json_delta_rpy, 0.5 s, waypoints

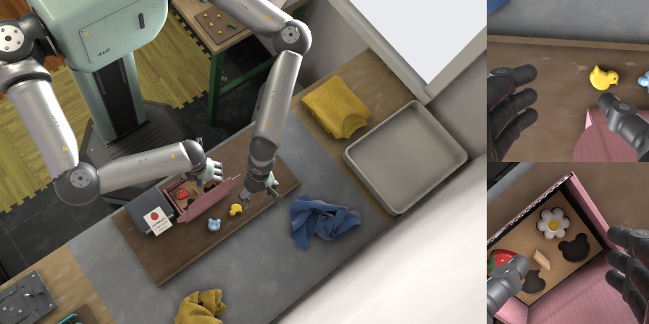R 492 37 102, 4 18 -98, 52 83 17, 69, tips 0 -44 145, 23 43 147, 0 43 146, -23 43 147. L 637 136 136, 13 0 -99, -2 -100 -1, 55, tips 0 37 145, 23 -35 147, 0 -36 146, -23 -35 147. Base. Camera 837 -250 1484, -21 29 -93, 60 79 11

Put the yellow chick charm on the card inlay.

{"right": {"position": {"x": 0.5, "y": -1.5, "z": -0.2}, "grip": 0.56, "thumb": {"thumb_x": 0.0, "thumb_y": -0.4, "thumb_z": 0.0}, "index": {"index_x": 0.0, "index_y": 0.4, "index_z": 0.0}, "middle": {"middle_x": 0.0, "middle_y": 0.3, "middle_z": 0.0}, "ring": {"ring_x": 0.0, "ring_y": 0.4, "ring_z": 0.0}}, "left": {"position": {"x": -14.4, "y": -59.9, "z": -62.6}, "rotation": {"roll": 2.9, "pitch": 7.1, "yaw": 3.7}, "grip": 0.45, "thumb": {"thumb_x": 0.0, "thumb_y": 1.1, "thumb_z": 0.0}, "index": {"index_x": 0.0, "index_y": -0.6, "index_z": 0.0}, "middle": {"middle_x": 0.0, "middle_y": -0.7, "middle_z": 0.0}, "ring": {"ring_x": 0.0, "ring_y": -0.6, "ring_z": 0.0}}}
